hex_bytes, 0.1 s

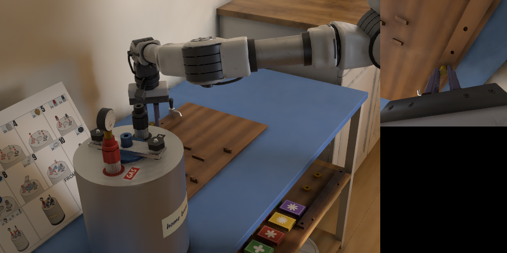R -146 719 1256, 1 100 0, -100 1 -7, 19. Base. Camera 776, -2 51 86, 100 5 0

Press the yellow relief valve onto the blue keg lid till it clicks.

858805716800800800FFF800800800
